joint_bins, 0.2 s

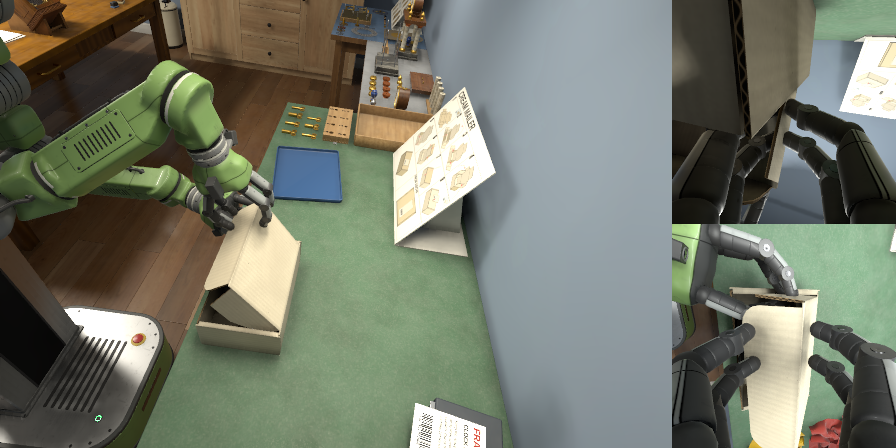R joints -27 10 72 38 45 -128 69, 584 54 1007, 29 13 -95, 96 3 29, 50, tips 18 -34 147, 18 32 147, -18 33 147, -18 -33 146. L joints -3 -14 7 102 71 -19 -150, 604 103 929, 95 -32 -2, 32 95 -2, 0, tips 18 6 146, 18 -6 146, -18 -8 147, -18 5 146. Torso joints 690. Base. Camera 734 -432 1495, 3 71 -70, 99 8 12

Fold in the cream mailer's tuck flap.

128 128 128 128 128 129 128 100 128 128 128 128 128 128 128 128 128 128 127 128 128 128 128 128 128 128 128 1 128 128 128 128 128 128 128 128 128 128 128 128 128 128 128 128
